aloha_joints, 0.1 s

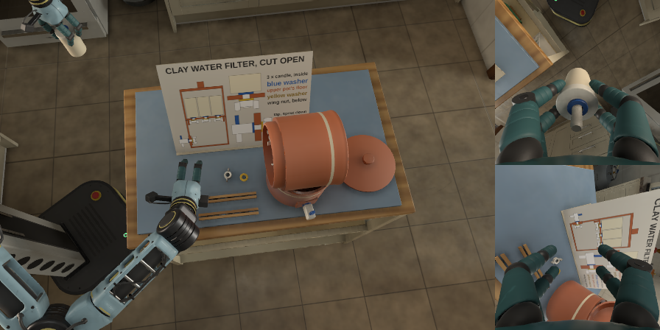R joints -18 63 16 103 102 -61 -47, 476 -356 1016, 47 57 -68, 53 43 73, 58, tips 18 -37 131, 19 37 131, -19 37 131, -19 -37 131. L joints 83 51 -83 107 86 -93 -14, 466 203 1054, 0 0 -100, -36 93 0, 32, tips 19 23 130, 19 -24 131, -19 -25 131, -19 24 130. Torso joints 794. Base. Camera 404 -667 1941, 21 25 -95, 76 -65 0
[1.449, 0.894, -1.441, 1.861, 1.502, -1.624, -0.245, 0.28, 0.019, 0.023, 0.130, 0.019, -0.024, 0.131, -0.019, -0.025, 0.131, -0.019, 0.024, 0.130, -0.310, 1.103, 0.285, 1.805, 1.773, -1.060, -0.818, 0.52, 0.018, -0.037, 0.131, 0.019, 0.037, 0.131, -0.019, 0.037, 0.131, -0.019, -0.037, 0.131, 0.794, 0.000, 0.000, 0.000]

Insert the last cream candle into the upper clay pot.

[1.450, 0.891, -1.440, 1.860, 1.502, -1.626, -0.245, 0.15, 0.018, 0.001, 0.121, 0.019, 0.010, 0.114, -0.019, 0.011, 0.114, -0.019, -0.011, 0.113, -0.308, 1.102, 0.283, 1.802, 1.774, -1.060, -0.820, 0.52, 0.018, -0.037, 0.131, 0.019, 0.037, 0.131, -0.019, 0.037, 0.131, -0.019, -0.037, 0.131, 0.794, -0.021, -0.035, 0.010]
